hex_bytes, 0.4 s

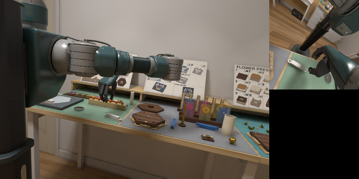R -113 227 788, 0 100 1, -48 0 -88, 37, tips 14 21 124, 24 73 125, 6 73 126, -10 40 66, -22 39 60. Base. Camera 334, 2 20 98, 99 -10 0

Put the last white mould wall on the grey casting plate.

9247B7A698198018399ED800800800800800800800800800800800800800800800800800800
